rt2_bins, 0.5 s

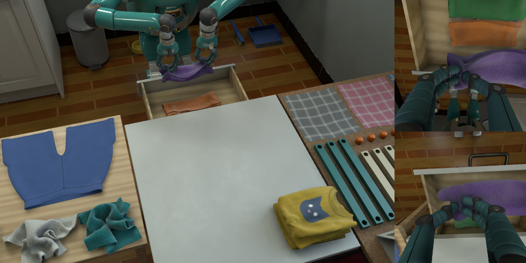R 533 -108 866, 0 0 -100, 0 100 0, 4, tips 0 -11 144, 12 11 146, -12 10 146. L 532 62 866, -1 0 -100, 0 -100 0, 2, tips 0 11 144, 12 -8 145, -12 -8 145. Base. Camera 1728 -359 1993, -58 19 -79, 28 96 2

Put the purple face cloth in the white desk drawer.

0 125 127 100 128 128 128 255 128 128 128 128 128 128 128 128 128 125 130 100 128 128 128 255 128 128 128 128 128 128 128 128 128 128 128 128
